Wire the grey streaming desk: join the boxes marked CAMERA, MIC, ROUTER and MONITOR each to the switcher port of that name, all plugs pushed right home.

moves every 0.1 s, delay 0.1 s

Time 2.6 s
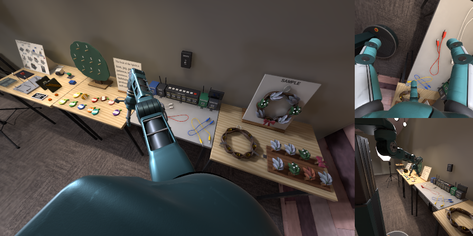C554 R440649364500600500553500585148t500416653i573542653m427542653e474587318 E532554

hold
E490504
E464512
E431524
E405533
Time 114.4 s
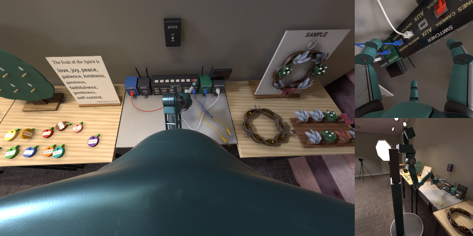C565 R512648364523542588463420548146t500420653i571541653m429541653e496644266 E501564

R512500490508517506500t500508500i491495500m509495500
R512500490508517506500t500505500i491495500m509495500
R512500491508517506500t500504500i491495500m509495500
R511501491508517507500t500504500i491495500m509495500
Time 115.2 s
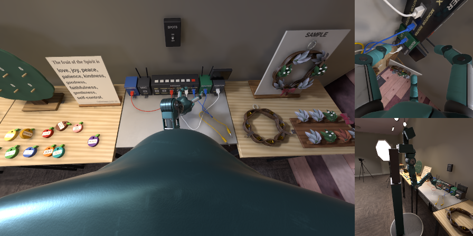C565 R522648355557530576500407537099t500439653i549528653m452528653e496645260 E501564

R512501489509517506500t500508500i490494498m510494498
R512501489509517506500t500508500i490494493m510494493
R511501489508517506500t500508499i490494488m510494488
R511501489508517506500t500509498i489494486m511494486
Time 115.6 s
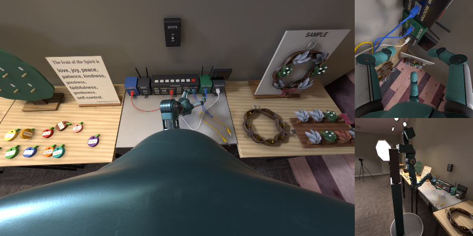C565 R527648351570527566513404525076t500447653i538522651m463522651e496646259 E501564

R512501489509517506500t500512492i490494490m510495490
R512501488509516506500t500512490i491495495m509495495
R512501488509516506500t500512486i498499498m502499498
R512501488509517506500t500511490i496498499m504498499
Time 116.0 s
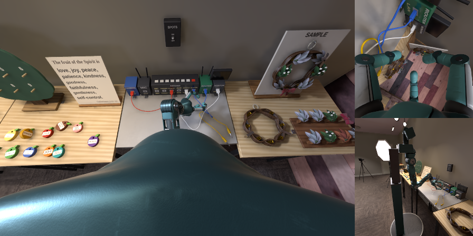C565 R533649345583526549527404506045t500463644i524514637m476514637e496645259 E501564

R512502488509517506500t500509494
R512502488509517506500t500507498
R512503487509516506500t500498503
R512503487509516505500t500498501i493496496m507496496
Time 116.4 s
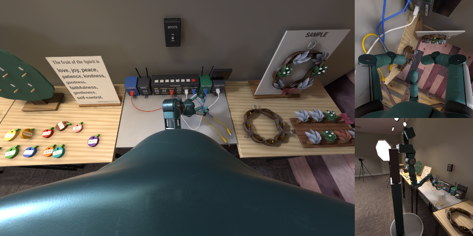C565 R538649340590529531534407486034t500474636i521512636m478512636e497645260 E501564

R512503487509517505500t500502499i500500501m500500501
R512503487509517505500t500505498i501500501m499500501
R511503487510516506500t500504499
R511503487510516506500
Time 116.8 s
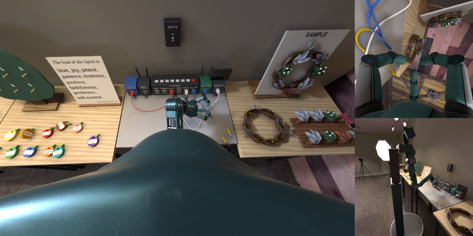C565 R543651334594532514535413466031t500475636i520512636m480512636e497645260 E501564

R512503487509517505500
R512504487509517505500
R511505487509517505500
R511505486510516505500
